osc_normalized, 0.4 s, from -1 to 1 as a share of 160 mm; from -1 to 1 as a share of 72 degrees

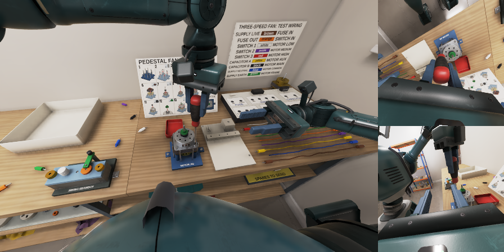R 326 -215 240, 0 100 0, 100 0 0, 48. L 381 -80 259, -1 0 -100, 65 76 -1, 29. Base. Head -10 45. Camera 110 -14 473, 70 -12 -71, -17 -99 0

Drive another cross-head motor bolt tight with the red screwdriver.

[0.000, 0.000, 0.000, 0.000, 0.000, 0.000, 0.12, 0.000, -0.014, -0.007, 0.002, -0.001, 0.676, 1.00, 0.000, 0.000, 0.000, 0.000, 0.000]
